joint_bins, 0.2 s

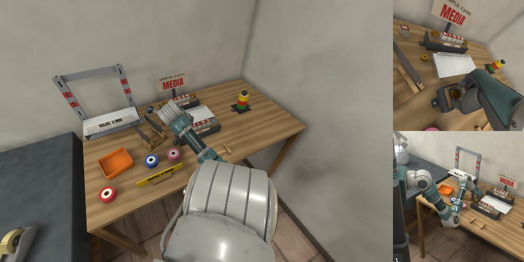R joints -7 28 39 110 -4 -101 55, 315 -569 878, 1 1 -100, -1 -100 -1, 12, tips 16 29 124, 15 67 125, 7 45 63, -10 42 56, -22 42 51. Torso joints 725. Base. Head -72 47. Camera 76 -81 1446, 22 -65 -73, -95 -32 0

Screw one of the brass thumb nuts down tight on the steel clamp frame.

124 129 130 130 135 134 121 36 128 127 128 128 129 128 128 128 128 128 128 128 128 128 128 128 128 128 128 128 128
